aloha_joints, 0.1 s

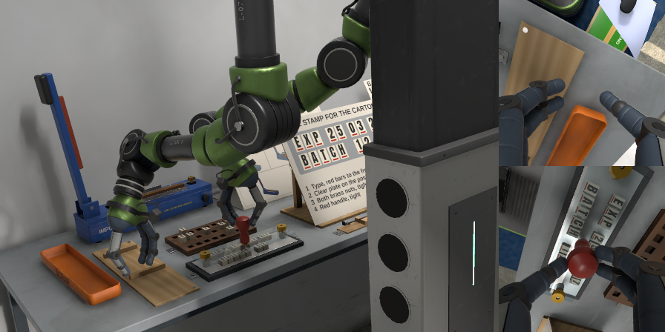R joints -41 23 51 8 -112 12, 401 70 91, 1 1 -100, 87 49 1, 29, tips 0 -24 145, 12 23 146, -12 22 146. L joints 14 -7 88 -39 -88 -80, 372 364 88, -1 -1 -100, -35 94 0, 40, tips 0 29 146, 12 -27 146, -12 -28 147. Torso joints 841. Base. Camera -720 778 605, 80 -53 -28, -57 -82 -9
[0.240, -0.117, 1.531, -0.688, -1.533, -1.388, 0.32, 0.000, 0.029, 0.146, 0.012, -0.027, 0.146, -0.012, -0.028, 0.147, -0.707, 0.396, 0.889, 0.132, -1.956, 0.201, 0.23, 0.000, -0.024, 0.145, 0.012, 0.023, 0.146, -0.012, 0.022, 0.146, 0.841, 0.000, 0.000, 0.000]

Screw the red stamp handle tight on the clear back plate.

[0.241, -0.117, 1.531, -0.688, -1.532, -1.389, 0.32, 0.000, 0.029, 0.146, 0.012, -0.027, 0.146, -0.012, -0.028, 0.146, -0.624, 0.321, 1.001, 0.496, -1.810, 0.807, 0.11, 0.000, -0.011, 0.141, 0.012, 0.015, 0.143, -0.012, 0.015, 0.144, 0.841, 0.000, 0.000, 0.000]
